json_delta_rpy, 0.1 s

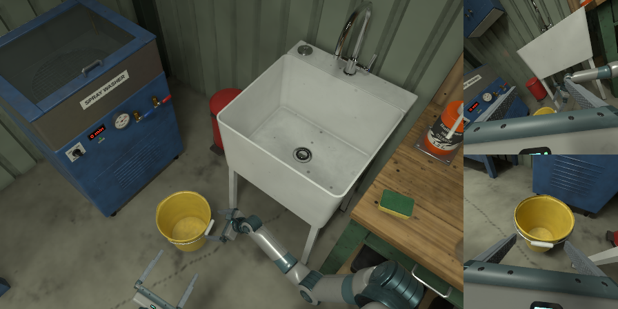R 755 -203 340, 70 20 -68, 28 -96 0, 128. L 618 87 743, 26 -95 -18, -91 -18 -38, 128. Camera 239 205 1891, 38 -41 -83, -76 -65 -3

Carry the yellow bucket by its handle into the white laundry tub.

{"right": {"position": {"x": 0.1, "y": 0.1, "z": -1.9}}, "left": {"position": {"x": -0.3, "y": 0.2, "z": -1.8}}}
